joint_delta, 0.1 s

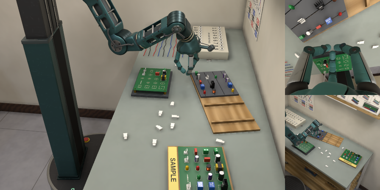R joints 23 21 102 35 -99 133, 497 -108 95, -1 1 -100, -79 -61 0, 10, tips 0 -14 151, 11 7 150, -12 7 150. Torso joints 686. Base. Camera 357 -1232 715, -4 84 -55, 100 2 -4

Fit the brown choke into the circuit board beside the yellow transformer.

R507594330525524394490t500506498i492495496m508495496 B500500500
